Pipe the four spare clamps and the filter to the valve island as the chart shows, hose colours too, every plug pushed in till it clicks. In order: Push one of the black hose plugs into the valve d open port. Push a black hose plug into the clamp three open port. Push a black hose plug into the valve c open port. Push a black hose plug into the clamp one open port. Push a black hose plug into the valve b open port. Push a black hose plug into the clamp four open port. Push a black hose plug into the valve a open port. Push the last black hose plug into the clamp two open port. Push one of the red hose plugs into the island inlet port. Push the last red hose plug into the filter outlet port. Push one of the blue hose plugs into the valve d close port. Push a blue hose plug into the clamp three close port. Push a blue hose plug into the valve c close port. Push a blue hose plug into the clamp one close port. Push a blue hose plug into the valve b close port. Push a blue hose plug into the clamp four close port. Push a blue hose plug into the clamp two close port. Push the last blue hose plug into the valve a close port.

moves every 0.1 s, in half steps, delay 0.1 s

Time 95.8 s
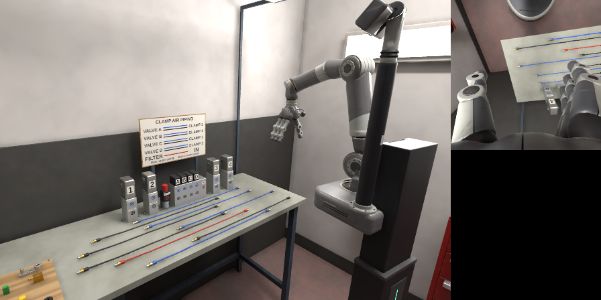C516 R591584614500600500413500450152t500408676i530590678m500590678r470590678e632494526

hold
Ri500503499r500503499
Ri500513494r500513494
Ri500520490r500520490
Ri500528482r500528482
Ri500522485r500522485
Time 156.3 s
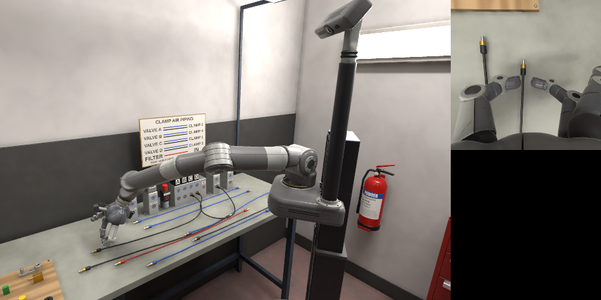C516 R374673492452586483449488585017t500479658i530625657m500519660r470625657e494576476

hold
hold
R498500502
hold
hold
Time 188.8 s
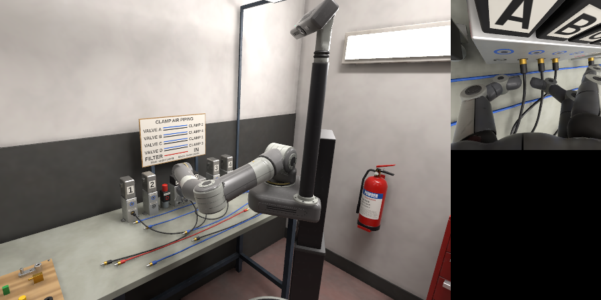C516 R452673592502580560579462548017t500479658i530618663m500519660r470621660e489606461

Rr500503498
Rr500501500
Ri500501499
hold
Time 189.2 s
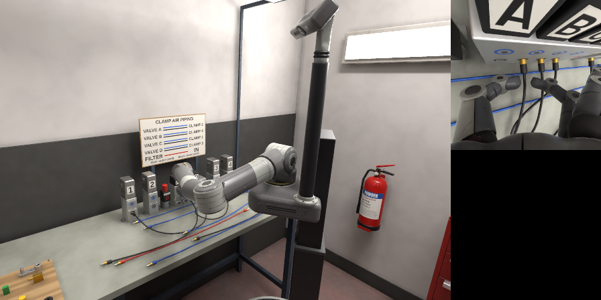C516 R452673592502580560579462549017t500479658i530625657m500519660r470625656e489606461

R501492496
R501478485
R506462470e519484475
R518446457e532476460
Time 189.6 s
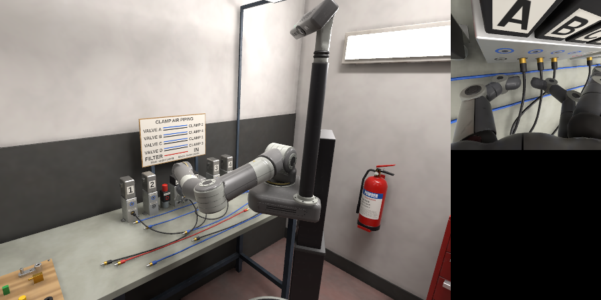C516 R452670590502580560579462549017t500479658i530625657m500519660r470624657e492604458

R513446436500492500500e550470446
R489460408498476502500e570474436
R465480393495464503500e576480437
R448494392495460505500
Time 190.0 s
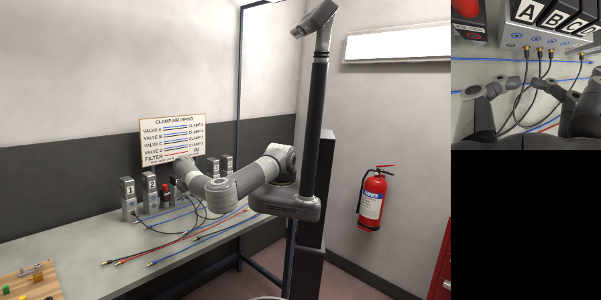C516 R451660573493581559572464559017t500479658i530625657m500519660r470624657e506598444

R439502394495458505500
R437504395493456504500
R437504395493454504500e544486476
R437504395493456504500e541492479
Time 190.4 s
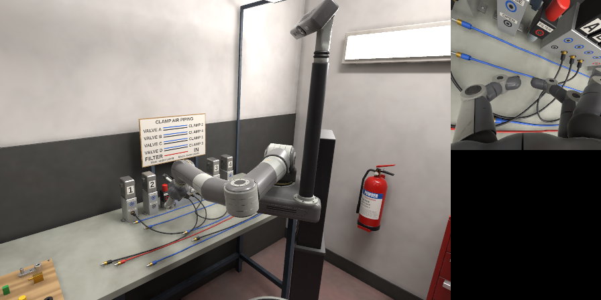C516 R437660549472583549550469581017t500479658i530625657m500519660r470624657e519595436

R437504395491456504500e530490486
R434504393491454504500e522488489
R435504395491454504500e513484493
R436504393490456502500
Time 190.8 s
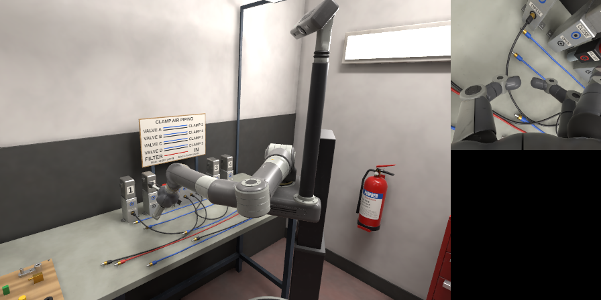C516 R423661524456584532520474595017t500479658i530625657m500519660r470624657e524593434

R436504393490456500500
R435502395490456500500e483488506
R435506397490456500500e475494509
R435514397490454500500e468494513
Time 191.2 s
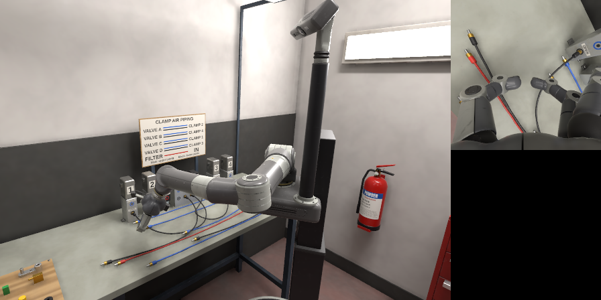C516 R408662500449585510487481597017t500479658i530625657m500519660r470624657e522590435

R441524404492458500500e465500516
R450536419492466500500
R460540437494472499500
R472538457496480499500
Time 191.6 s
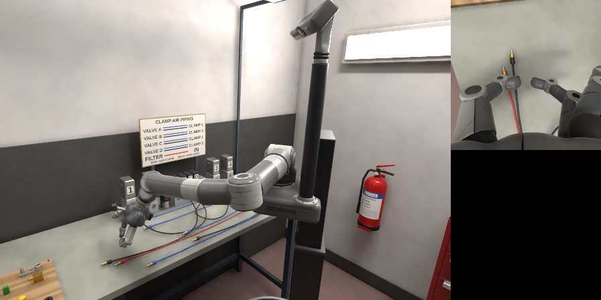C516 R396668479450586490458486590017t500479658i530625657m500519660r470624657e515591438

R485526479496490499500
R494512493
hold
hold
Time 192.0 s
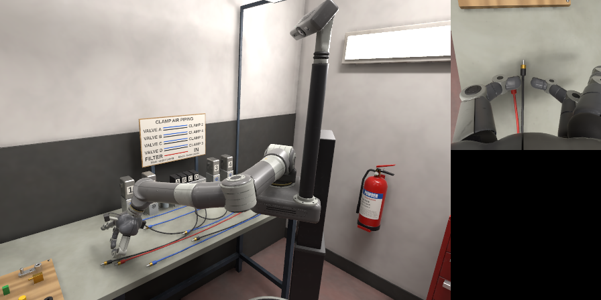C516 R393673474451586485452488587017t500479658i530625657m500519660r470624657e512593440

hold
hold
R500500502
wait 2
R499520504500498500500
R498542509
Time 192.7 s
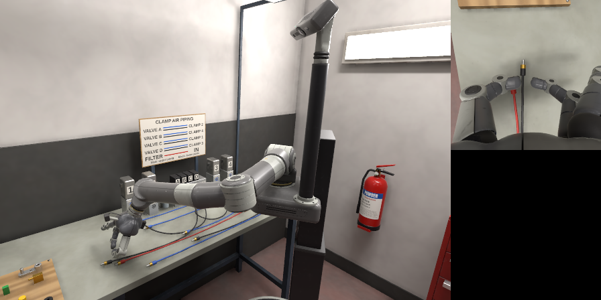C516 R393673474451586485452488587017t500479658i530625657m500519660r470624657e512594440

R496548509500498500500
R499540504
R500530502e499528504
R502524502e504524501
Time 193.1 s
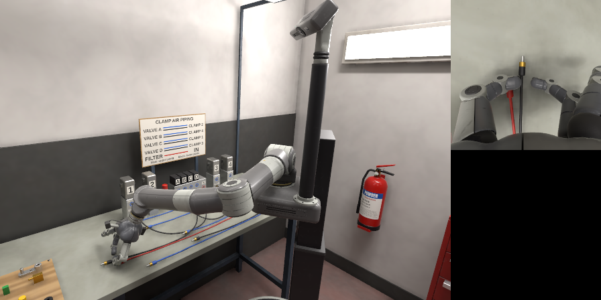C516 R392682475451586484451488586016t500480657i530625657m500519660r470624657e510599441

R503524503t500503501m500495500e500518502
R503524503t500502502e504514499
R503522503m500495500
Rt500501503m500495500
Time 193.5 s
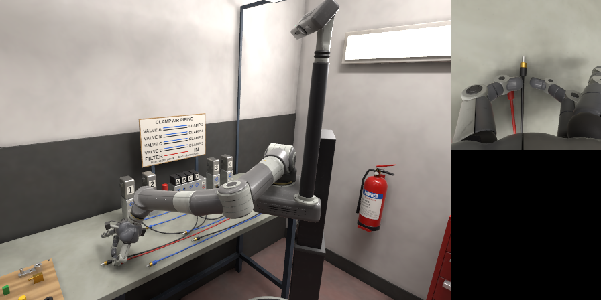C516 R392682475452586483451490587008t500484655i530625657m500515660r470624657e510599442

Rt500501503m500495500
Rt500502503m500495500
Rt500502503m500495500
Rt500502502m500496500
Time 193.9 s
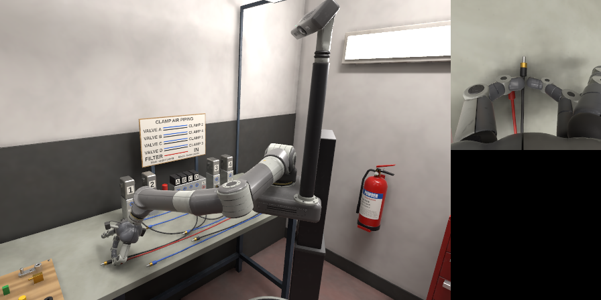C516 R392683475452586483451490587000t500487655i530625657m500510660r470624657e510599442

Rt500501503
Rt500502503
R505514505t500499502m500496498
R505504505t500505498i500497503m500485491r500496503
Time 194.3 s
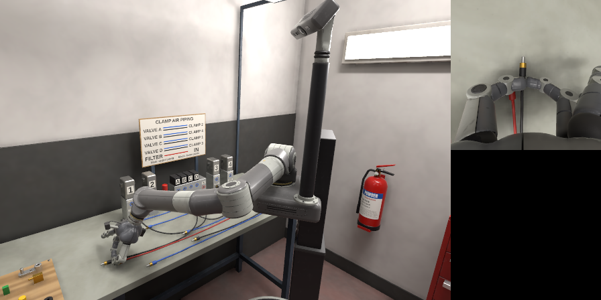C516 R392683475452586483452490587000t500490656i530625657m500509661r470624657e510599442

R503488505t500512492i500493506m500474481r500493506
R500468502t500517488i500493506m500468473r500493506
R500454500t500514490i500492506m500473478r500492506
R502456500t500510493i500492506m500479484r500492506
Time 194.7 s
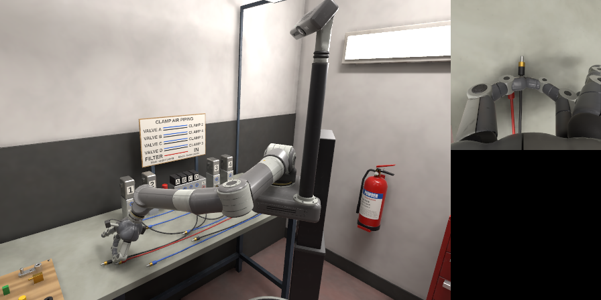C516 R392678476452586484451488586000t500490656i530619662m500506660r470618663e511595441

R500470500t500507495i500492506m500484488r500492506
R498484500t500503497i500492505m500490492r500492505
Rt500499499i500492505m500496496r500492505
Rt500496501i500492505m500502499r500492505
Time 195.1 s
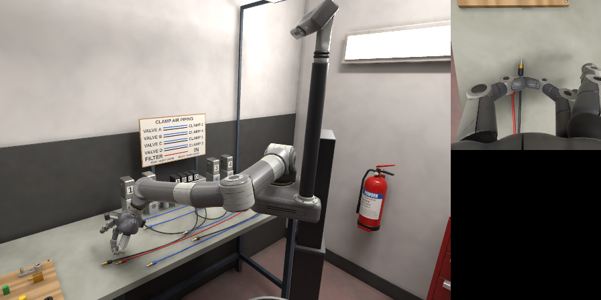C516 R392672476452586484451488586000t500489655i530609669m500507659r470608670e511593441

Rt500496501i500492505r500492504
Rt500496501i500496502m500503500r500496502
Rt500493502i500508495m500507501r500508495
Rt500491501i500515490m500512501r500520487
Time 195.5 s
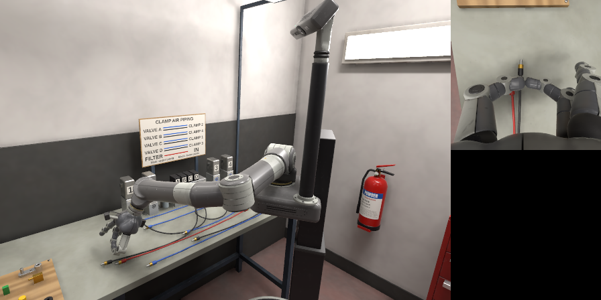C516 R392673476452586485451488586001t500485656i530601674m500509659r470600674e511593441

Rt500491501i500516489m500512501r500520486
Rt500494501i500514490m500507501r500514489
Rt500498500i500511491m500503500r500508493
Rt500500501m500499500
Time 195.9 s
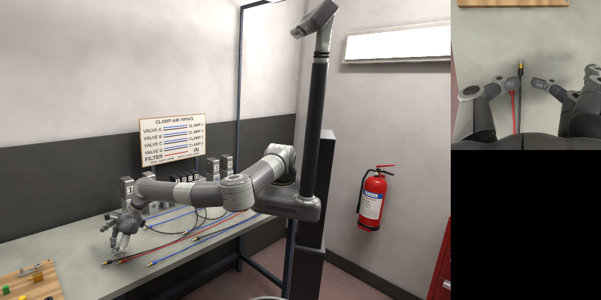C516 R392673476452586485451488586021t500477657i530619661m500521660r470621660e511593441

Rm500499500
Rt500501501
Rt500501500
hold
R500512500t500501500
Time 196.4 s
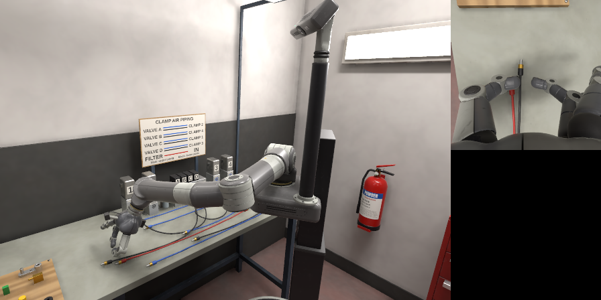C516 R392673476452586485451488586019t500478658i530625657m500520660r470624657e511593441

R502534500m500499500
R502546500t500501500
R500544500
R500536502
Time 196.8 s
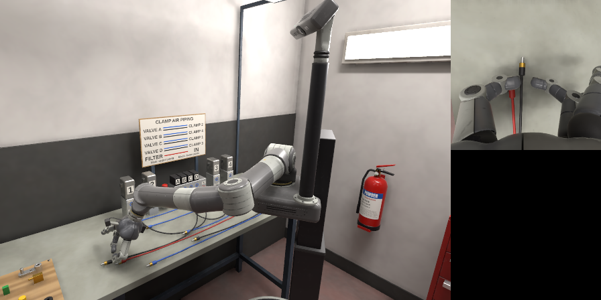C516 R392681476452586485451488586018t500478658i530625657m500519660r470624657e511598441

R500524500
R502520502
Rt500503502m500495500
Rt500502502
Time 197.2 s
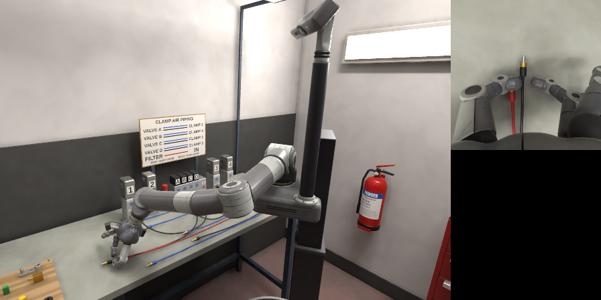C516 R392683475451586484451489587014t500481656i530625657m500519660r470624657e510599442

Rt500502502m500495500
Rt500502502m500495500
Rt500502502m500495500
R503516505t500502502m500495500
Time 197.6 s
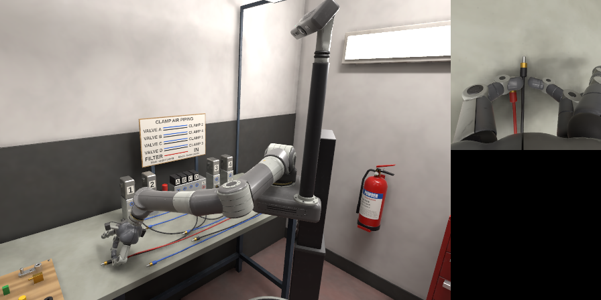C516 R392683475452586484451489587005t500484656i530625657m500512660r470624657e510599442

Rt500503502m500495500
Rt500503502m500495500
R505508505502498502500t500503502m500498500
R505498503m500499499
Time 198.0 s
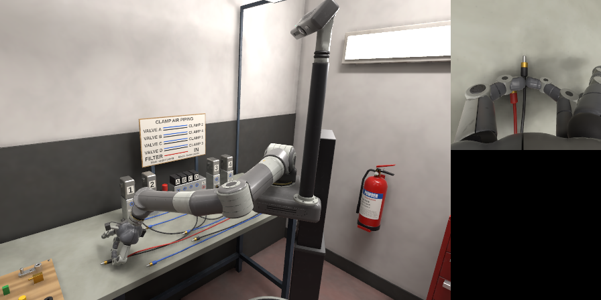C516 R392683475451586484451489587000t500488657i530625657m500509662r470624657e510599442

R502482502t500503501
R500464502t500504501
R500454500t500504500
R500456500t500504500e502482498
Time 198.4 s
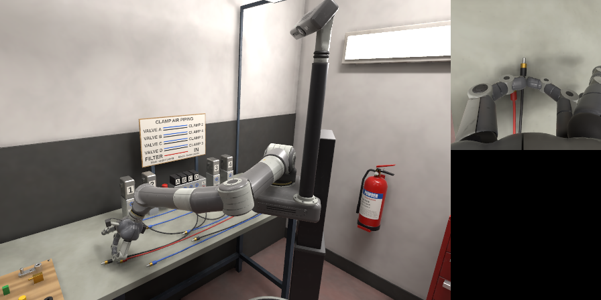C516 R392677476451586484451488586000t500491658i530625657m500511661r470624657e511595441

R500468500t500500499m500497498
Rt500507495i500496503m500484491r500497503
Rt500514489i500493506m500473481r500494505
Rt500512492i500493506m500477485r500493506
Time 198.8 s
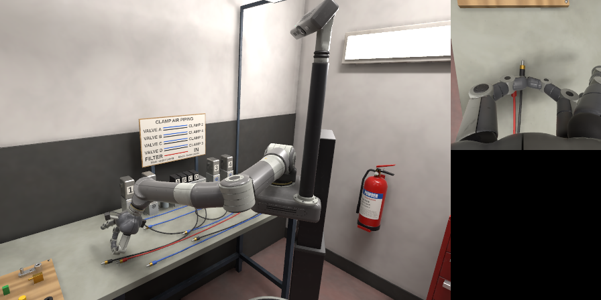C516 R392673476451586484451488586000t500492657i530621659m500509660r470622659e511593440

Rt500508495i500492506m500485490r500492506
Rt500503497i500492506m500491494r500492506
Rt500501498m500494495
Rt500497499i500500501m500499497r500499501
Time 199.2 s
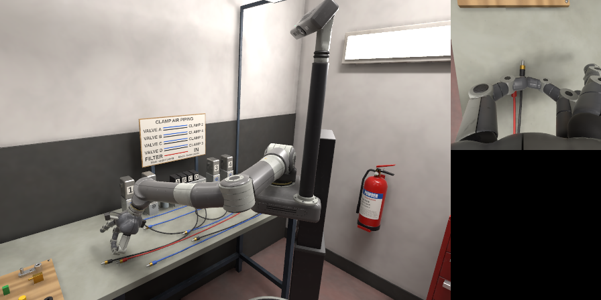C516 R392673475451586484451488586000t500491657i530613666m500509660r470613666e511593440

Rt500490500i500508494m500507499r500507494
Rt500486502i500512491m500513501r500512491
Rt500487501
Rt500492501i500506495r500506495
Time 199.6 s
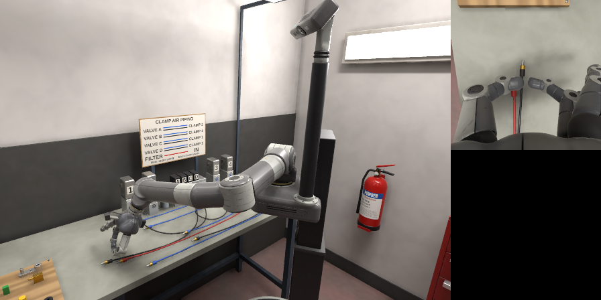C516 R392673475451586484451488586016t500480657i530622659m500519660r470623658e511593440

Rt500497500m500502500
Rr500501499
Rt500501500r500504497
Rm500499500
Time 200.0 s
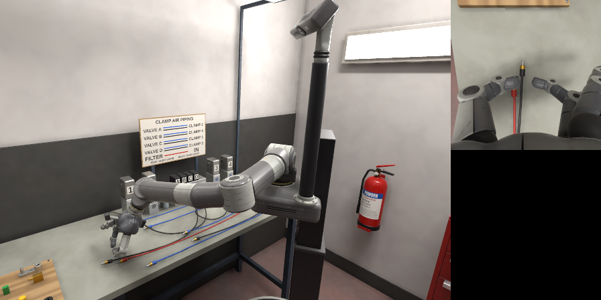C516 R392673475451586484451488586021t500477657i530625657m500521660r470623659e511593440

Rr500502498
Rm500499500
Rm500499500
R498500498t500498501m500502500
R484508491
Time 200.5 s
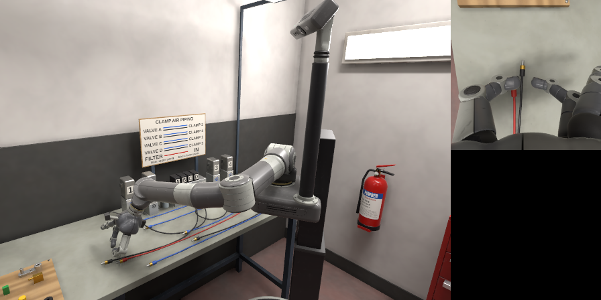C516 R392673475451586484451488586019t500478657i530625657m500520660r470625657e511593440

R472518483500502500500
R474530483
R483536487t500499500
R491536494
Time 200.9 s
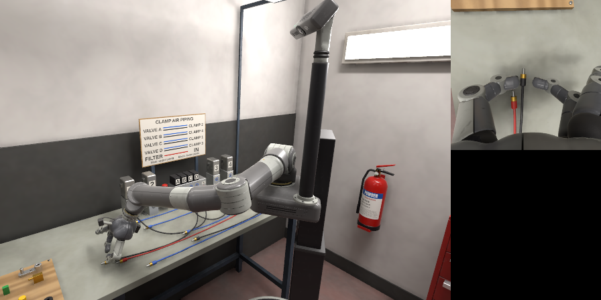C516 R387679472452586485451488587023t500476658i530625657m500522660r470625657e508598443

R496530499
R500524502
R502518502
R500510500
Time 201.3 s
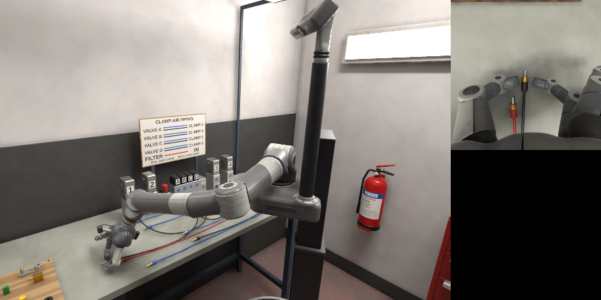C516 R386684472451586485452488587023t500476657i530625657m500522660r470625657e508601443

R500510500
hold
R500508502t500502502m500495500
Rt500503502
Rm500495500
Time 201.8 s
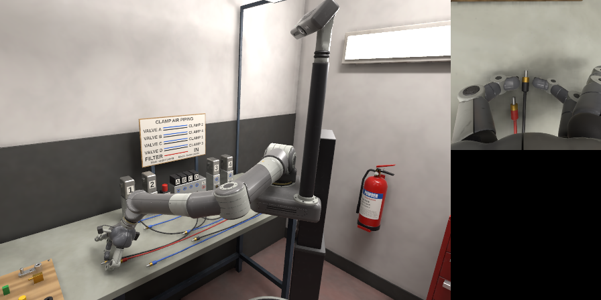C516 R386684471451586484452488587020t500478656i530625657m500521660r470625657e508601443

Rt500503501m500494499
Rt500502501m500495499
Rt500502501m500495500
Rt500502501m500495500
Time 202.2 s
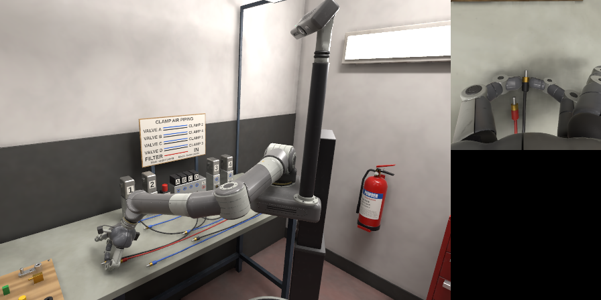C516 R387685471451586484452488587010t500481657i530625657m500514660r470625657e508601443

Rt500503501m500499500
Rt500501500m500496497r500499501
Ri500498502m500496497r500497503
R497506507t500501500i500497502m500494498r500495504
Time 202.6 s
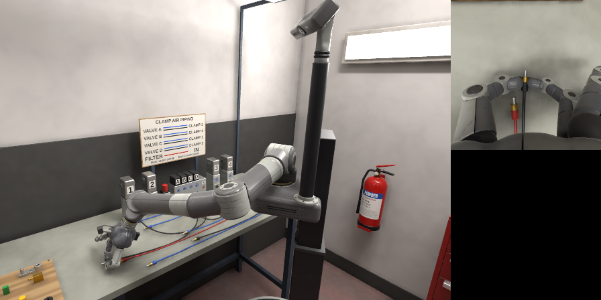C516 R386685471451586484452488587007t500482656i530625657m500513660r470624658e508601443

R489500517i500497503r500496503
R480496529t500502500m500495498r500498501
R474496532i500496503r500498501
R477498527i500497502m500497498
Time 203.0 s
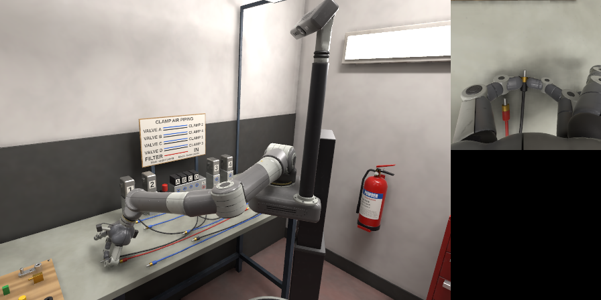C516 R383684477451586485452488587006t500481657i530621660m500511660r470620661e503601447

R487500515t500501500i500500499m500499500r500500501
Rt500499500i500503497m500501500r500501499
Rt500498500m500503500
Rt500496500i500501500m500504500r500501499
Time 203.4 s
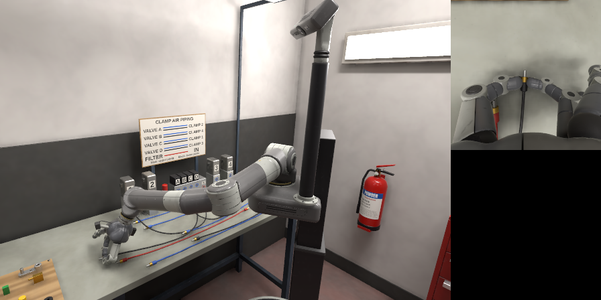C516 R381684478451586485452488587008t500481657i530621660m500512660r470618663e501601448

Rt500495500m500505500r500504497
Rt500494500i500502499m500509500r500505496
Rt500497500i500502498r500505496
Rt500498500r500504496
